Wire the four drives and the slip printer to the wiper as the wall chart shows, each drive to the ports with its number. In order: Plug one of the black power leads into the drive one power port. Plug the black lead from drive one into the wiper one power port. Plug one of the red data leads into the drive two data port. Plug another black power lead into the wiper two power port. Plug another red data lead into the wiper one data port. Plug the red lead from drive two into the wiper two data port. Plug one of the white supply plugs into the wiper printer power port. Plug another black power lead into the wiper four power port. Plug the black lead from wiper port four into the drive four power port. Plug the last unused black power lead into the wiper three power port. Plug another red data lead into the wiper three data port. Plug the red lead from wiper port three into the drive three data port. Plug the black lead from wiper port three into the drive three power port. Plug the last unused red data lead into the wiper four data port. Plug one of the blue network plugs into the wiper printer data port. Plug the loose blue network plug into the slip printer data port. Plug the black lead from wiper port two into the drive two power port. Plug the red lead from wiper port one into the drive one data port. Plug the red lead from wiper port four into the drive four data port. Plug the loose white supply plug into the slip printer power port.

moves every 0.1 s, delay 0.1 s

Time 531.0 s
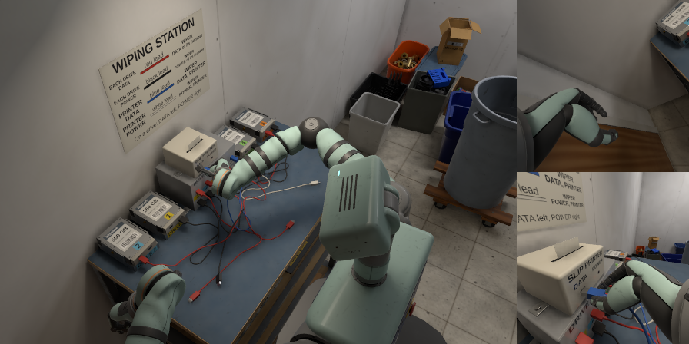C546 R458744488439567542553495584004t513528604i513551605m506538552e538694475 L426727347497598483599500485016t513481604i513441605m506464562e447692277

R499499499500509500500t501512496i502487495
R498498499500508501500t501510497i502490497
R497499498500507501500t502513496i502487496
R498499498500504500500t503515495i503485494
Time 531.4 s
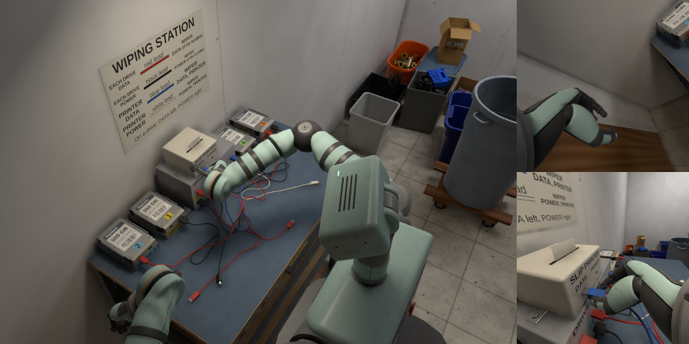C546 R457744487444567549562496578003t513529604i513551605m506537553e533695471 L426727347497598483599500485016t513481604i513441605m506464562e447692277

R500499500t503518493i503482492
Rt503519492i504479490
Rt503522490i504477489
R500499500500500501500t503523490i505477489
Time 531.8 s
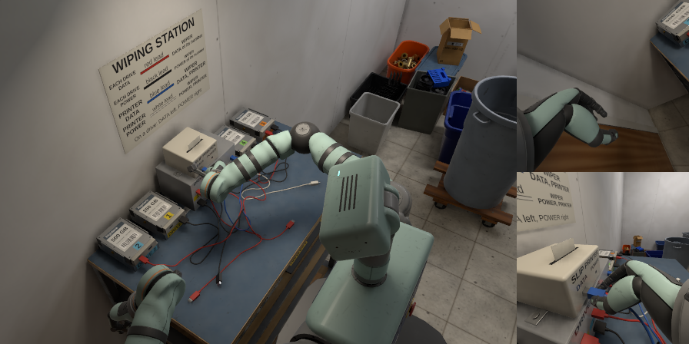C546 R457744487444567549563495578002t513529604i513550605m506537553e532695471 L426727347497598483599500485016t513481604i513441605m506464562e447692277

R501500500503498506500
R502501501506497511500
R502502501507497512500
R501501501506498512500
